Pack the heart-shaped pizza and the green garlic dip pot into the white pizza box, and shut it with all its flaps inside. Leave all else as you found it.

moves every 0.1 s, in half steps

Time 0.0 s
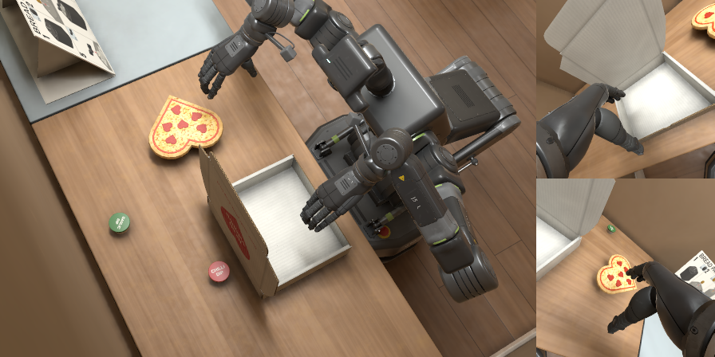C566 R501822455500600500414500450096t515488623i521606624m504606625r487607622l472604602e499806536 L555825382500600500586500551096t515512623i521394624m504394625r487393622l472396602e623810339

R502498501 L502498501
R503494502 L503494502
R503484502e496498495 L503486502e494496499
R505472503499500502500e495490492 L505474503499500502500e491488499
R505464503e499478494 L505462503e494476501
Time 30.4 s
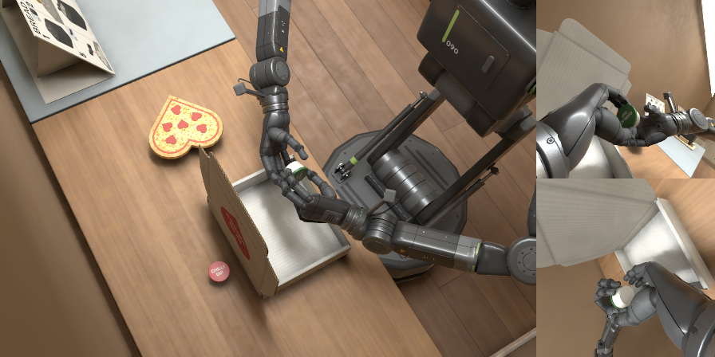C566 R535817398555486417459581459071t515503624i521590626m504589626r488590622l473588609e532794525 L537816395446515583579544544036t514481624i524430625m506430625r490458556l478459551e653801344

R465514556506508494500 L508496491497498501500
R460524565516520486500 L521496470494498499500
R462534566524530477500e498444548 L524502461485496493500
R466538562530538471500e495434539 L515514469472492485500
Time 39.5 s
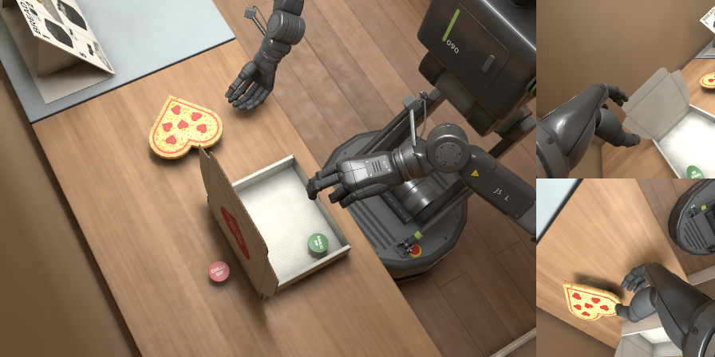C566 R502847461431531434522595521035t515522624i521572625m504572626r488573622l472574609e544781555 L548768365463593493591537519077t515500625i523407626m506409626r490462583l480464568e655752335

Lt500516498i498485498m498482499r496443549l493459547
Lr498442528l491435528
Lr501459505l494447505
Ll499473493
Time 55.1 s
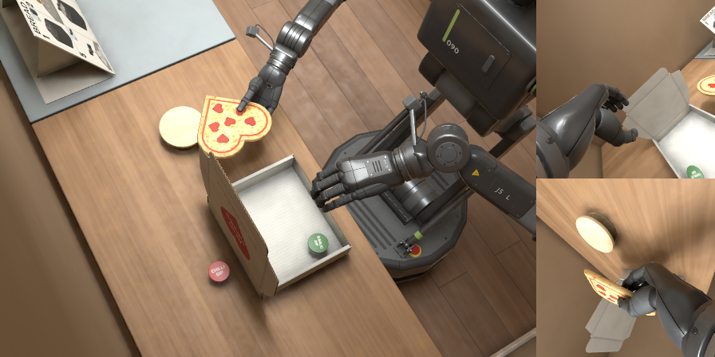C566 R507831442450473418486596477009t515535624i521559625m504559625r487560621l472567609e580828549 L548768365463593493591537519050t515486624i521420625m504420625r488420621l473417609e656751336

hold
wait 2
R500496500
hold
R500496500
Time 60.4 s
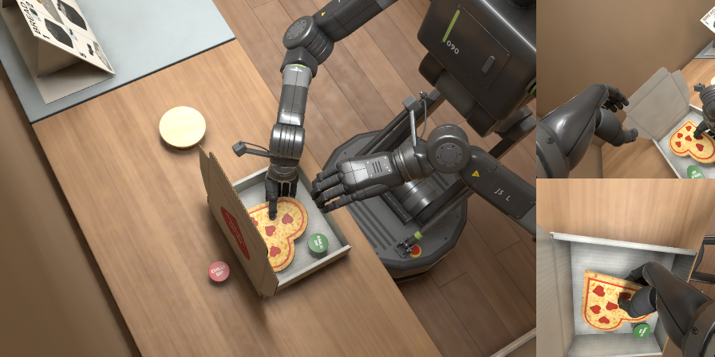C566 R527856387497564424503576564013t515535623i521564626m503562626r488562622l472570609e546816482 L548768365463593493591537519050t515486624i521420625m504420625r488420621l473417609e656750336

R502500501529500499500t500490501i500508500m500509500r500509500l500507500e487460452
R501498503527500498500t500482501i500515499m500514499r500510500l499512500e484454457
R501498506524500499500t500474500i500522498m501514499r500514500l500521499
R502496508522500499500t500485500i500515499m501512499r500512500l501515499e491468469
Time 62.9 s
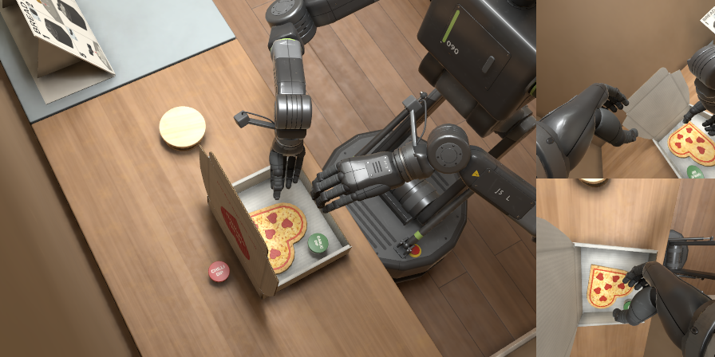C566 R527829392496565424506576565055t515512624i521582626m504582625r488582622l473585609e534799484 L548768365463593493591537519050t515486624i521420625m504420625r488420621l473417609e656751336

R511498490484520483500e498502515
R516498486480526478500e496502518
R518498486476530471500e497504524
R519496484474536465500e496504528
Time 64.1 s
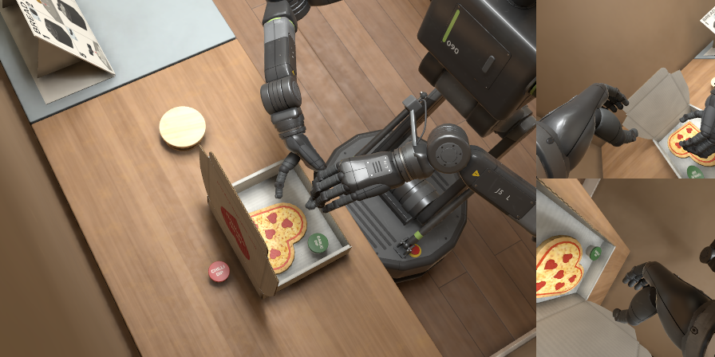C566 R537819383469544416595515473055t515512624i521582626m504582625r487582622l473585609e532801503 L548768365463593493591537519050t515486624i521420625m504420625r488420621l473417609e656750336

R490456508479560393500e502502550
R481452512479558390500e502498550
R468454518478558387500e503498552
R457456523478556387500e504498550
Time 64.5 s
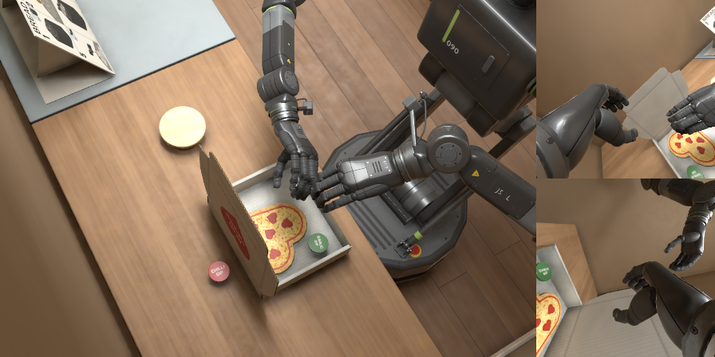C566 R532811385474555421560445442055t515512624i521582626m504582625r487582622l473585609e532800513 L548768365463593493591537519050t515486624i521420625m504420625r488420621l473417609e656751336

R446462530474552390500e505498548
R436466538472550390500e506498546
R427476546472552393500e508496545
R425478552469550398500e509494543
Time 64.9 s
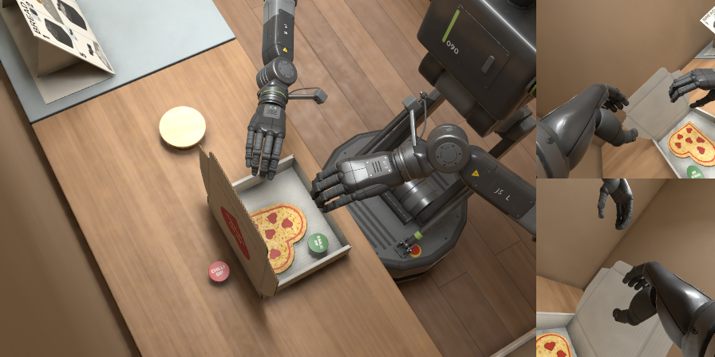C566 R519805393487554417484416448055t515512624i521582626m504582625r487582622l473585609e533799522 L548768365463593493591537519050t515486624i521420625m504420625r488420621l473417609e656751336

R423492556468548407500e507494538
R426498558468544419500e507492535
R429504562468542426500e506492532
R436508561471540437500e506490528
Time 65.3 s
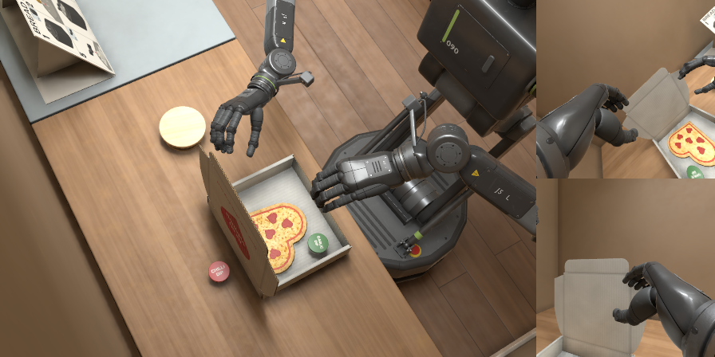C566 R504805405487540409429432480055t515512624i521582626m504582625r487582622l473585609e535797530 L548768365463593493591537519050t515486624i521420625m504420625r488420621l473417609e656751336

R444512560473538445500e506492525
R454512556476534455500e505492519
R462512549480528464500e504494517
R470510540484522473500e503496514
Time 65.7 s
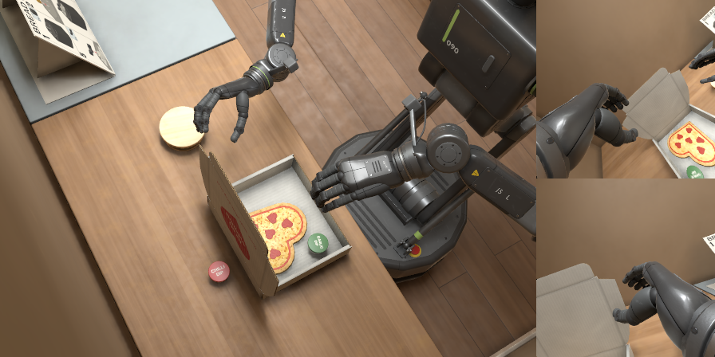C566 R494807416478530407411456507055t515512624i521582626m504582625r487582622l473585609e536795534 L548768365463593493591537519050t515486624i521420625m504420625r488420621l473417609e656751336

R479508530488518481500e502496508
R490504520493510489500
R497498508498504496500
hold
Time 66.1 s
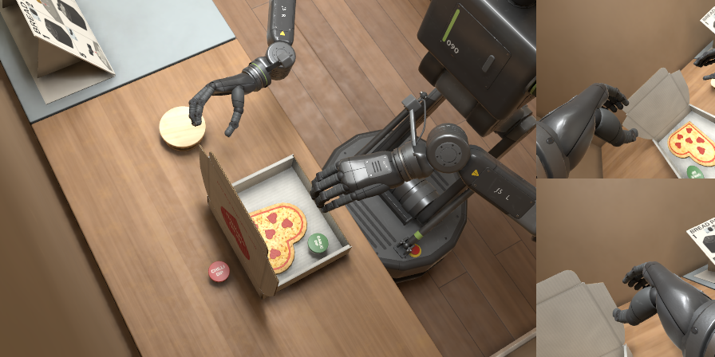C566 R492808419474528408408463515055t515512624i521582626m504582625r487582622l473585609e536795536 L548768365463593493591537519050t515486624i521420625m504420625r488420621l473417609e656750336

R503498499
R503498499500500500500
hold
Rt500504500i500496499m500496500r500495500l500496500 L497502501498498503500t500497500i500503500m500503500r500503500l500503500
Rt500505500m500495500 L487508499494494513500t500493500i500504500m500502500
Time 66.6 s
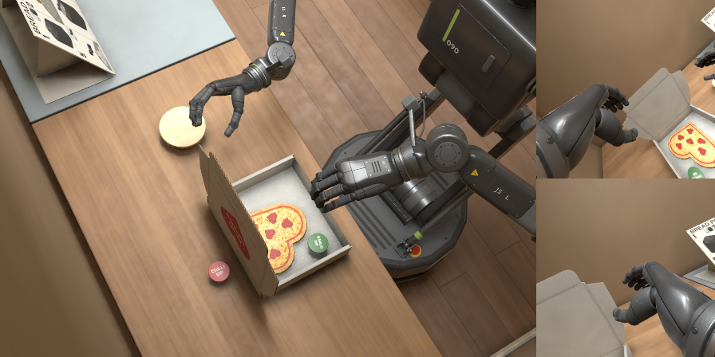C566 R492808419474528408408463515051t515513624i521580625m504580625r487580622l473582609e536795536 L547769365462592492590539520048t515484624i521422625m504422625r488421621l473419609e655751336

Rt500505500i500495500l500496500 L475518499491490522500t500499500i500501500m500501500r500501500l500501500
Rt500507500i500497500m500499500 L463526498488486530500t500495500i500503500m500501500r500501500l500501500
Rt500500501i500499500m500499500l499500500 L456530499487484536500t500502500i500501500
Rt500505500i500497500m500498500l500499500 L452532498486482538500t500501500
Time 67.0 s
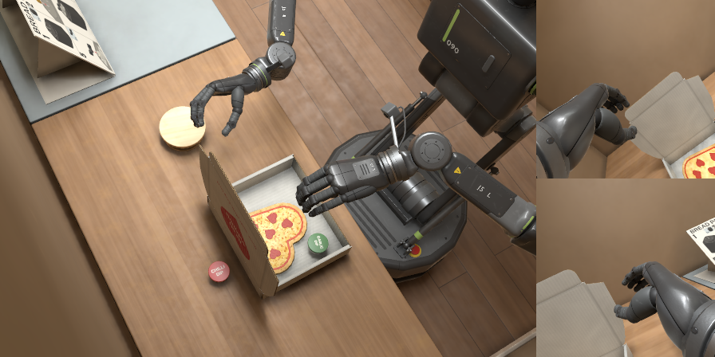C566 R492808419474528408408463515044t515518625i521577625m504577625r488578622l472580609e536795536 L539774364445581480577558524043t515481624i521424625m504423625r488423621l473421609e651758336

Rt500498500i500500501m500499500 L452532498485482540500i500499500
L452532498485482540500
Ri500501500 L450532497485482540500
L448532493486482538500e445570532
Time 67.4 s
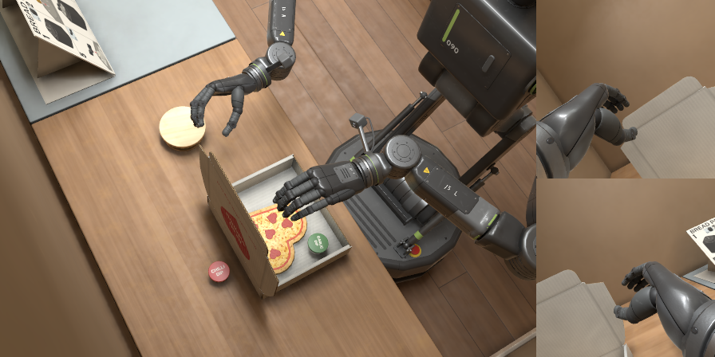C566 R492808419474528408408463515044t515517624i521576626m504577625r488578622l473579609e536795536 L528780363429561465556579526044t515483624i521423625m504423625r488423621l473421609e642773339

L442532487486484534500e448560534
L435526476488490528500e452544531
L436522467489494521500e460534530
L451522469490498515500e472526523
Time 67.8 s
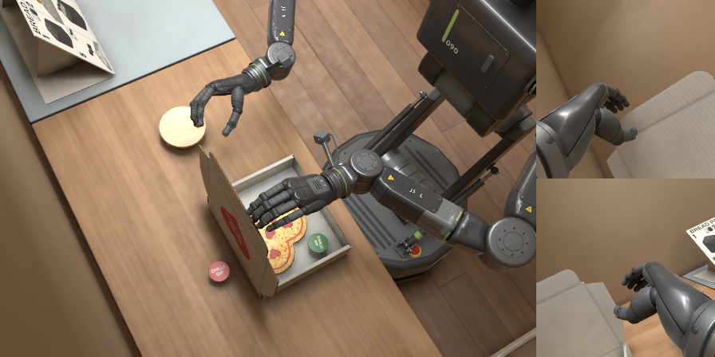C566 R492808419474528408408463515044t515517624i521576625m504577625r488578622l473579609e536795536 L514785358422545456540589522044t515483624i521423625m504423625r488423621l473421609e632783346

L472522480493500512500
R504498500 L491528492494500513500
L503530499492500516500
L508530503489500521500
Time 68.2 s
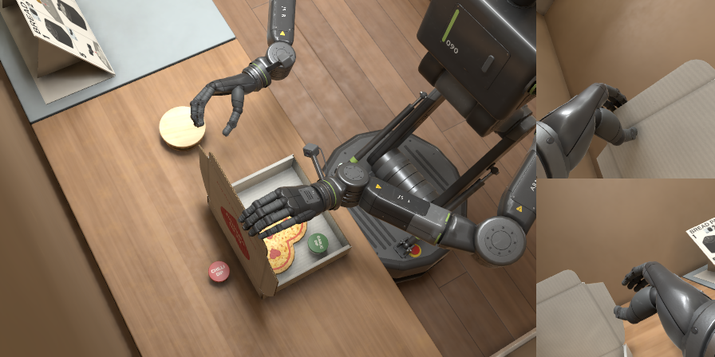C566 R492808419474528408408463515044t515517624i521576625m504577625r488578622l473579609e536795536 L512790357418535454531594517044t515483624i521423625m504423625r488423621l473421609e630789349

L511526502484500525500
L511524502483500532500e493534519
L512526503481500535500i500502500
L511526505481500535500i500504500r500503500l500504501
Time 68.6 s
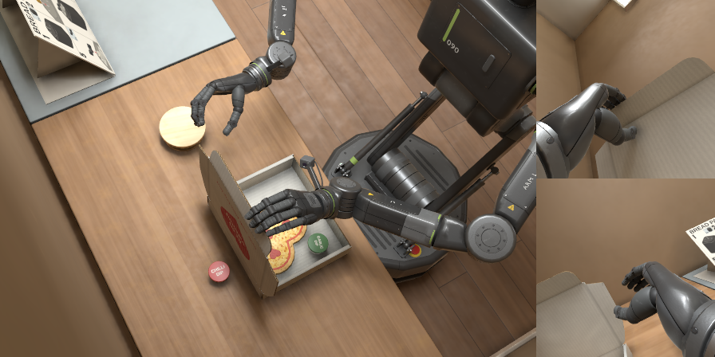C566 R492808419474528408408463515044t515517624i521576625m504577625r488578622l473579609e536795536 L514792358413510451509599505045t515481624i521419626m504422625r488419622l472418609e630795352

L510528504483500532500i500502500r500501500l500503501
L510532504486500527500t500497500i500504500m500502500l500502500
L510536504491500518500t501491499i499507499m500503499l500501500
L511542505t501485498i499512499m500506499r500502499
